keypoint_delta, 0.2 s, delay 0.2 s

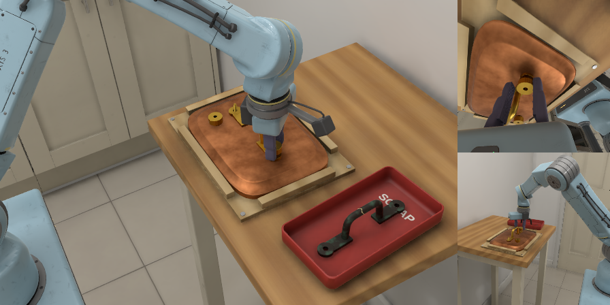R 14 659 730, 0 100 -1, -34 -1 -94, 32. Camera 709, -6 67 74, 100 8 0

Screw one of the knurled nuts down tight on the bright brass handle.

R499494499501500504499500496
